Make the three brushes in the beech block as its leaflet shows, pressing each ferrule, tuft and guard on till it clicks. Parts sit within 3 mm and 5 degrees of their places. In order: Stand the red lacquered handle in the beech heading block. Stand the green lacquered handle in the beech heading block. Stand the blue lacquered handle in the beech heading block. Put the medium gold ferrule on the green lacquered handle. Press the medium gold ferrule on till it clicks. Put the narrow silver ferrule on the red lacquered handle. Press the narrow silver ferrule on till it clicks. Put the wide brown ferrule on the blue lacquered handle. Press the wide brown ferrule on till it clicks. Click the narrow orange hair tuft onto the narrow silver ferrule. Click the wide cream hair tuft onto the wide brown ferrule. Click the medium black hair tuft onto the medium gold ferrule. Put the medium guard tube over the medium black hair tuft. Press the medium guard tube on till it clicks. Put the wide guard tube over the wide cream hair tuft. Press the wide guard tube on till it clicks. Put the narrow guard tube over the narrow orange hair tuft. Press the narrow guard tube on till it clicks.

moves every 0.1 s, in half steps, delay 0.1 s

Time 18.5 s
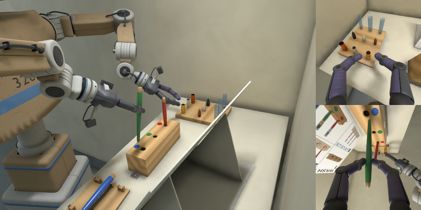C528 R484577401573552544443510582009t500487645i500513646e429519317 L512605461582557491488500401030t500524646i500477646e460534517

R534510522534498483500
R516518509524498487500
R505516504513498491500
hold
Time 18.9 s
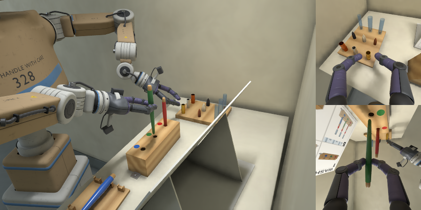C528 R489579404576538552443501582009t500487645i500513646e427535312 L512605461582557491488500401030t500524646i500477646e460534517

hold
R497500501503498499500
hold
hold
